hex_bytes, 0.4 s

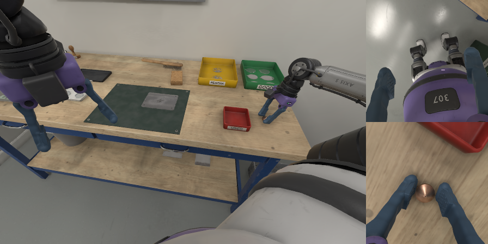R 337 439 472, -25 97 -2, -10 0 100, 29. L -189 212 197, 0 100 0, 82 0 58, 100. Camera 456, 0 71 71, 100 0 0

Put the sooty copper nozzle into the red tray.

8027FC7F87FA7FA815C6A800800800800800800000
